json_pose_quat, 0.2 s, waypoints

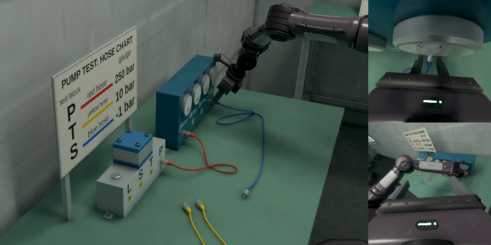R 361 -61 513, 44 75 -50, 66 -64 -38, 110. L 650 26 55, 49 6 -87, 13 -99 0, 34. Base. Camera -76 1661 887, 41 -79 -46, -88 -48 4
{"right": {"position": [0.361, -0.061, 0.513], "rotation": [0.340, -0.829, -0.250, -0.368], "gripper": 0.110}, "left": {"position": [0.650, 0.026, 0.055], "rotation": [0.017, -0.964, -0.062, -0.257], "gripper": 0.034}, "base": [0.000, 0.000, 0.000]}

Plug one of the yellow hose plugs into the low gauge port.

{"left": {"position": [0.631, 0.027, 0.077], "rotation": [0.016, -0.964, -0.062, -0.258]}}
